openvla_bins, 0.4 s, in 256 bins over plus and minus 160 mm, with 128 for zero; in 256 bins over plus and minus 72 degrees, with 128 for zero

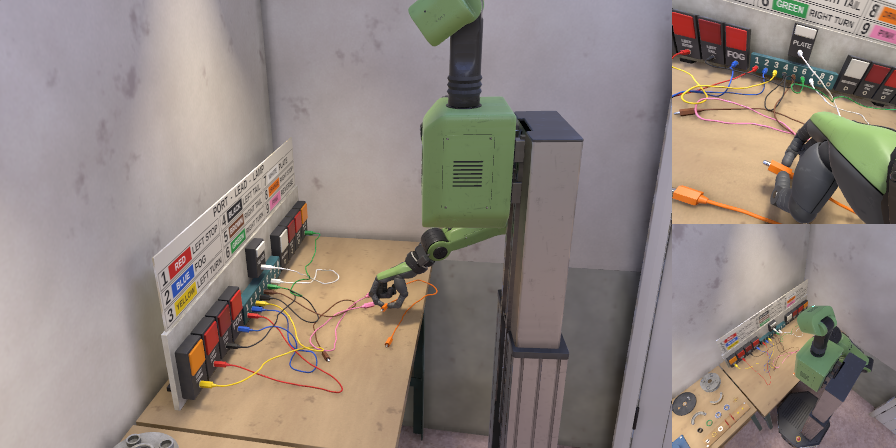R 131 227 1620, -14 98 10, -89 -17 42, 2, tips 18 34 106, 19 56 109, 7 44 66, -10 41 58. Base. Camera 877, -4 -92 -39

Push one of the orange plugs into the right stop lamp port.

128 126 130 129 128 127 0 128 130 128 128 126 127 128 128 128 128 129 128 128 128 128
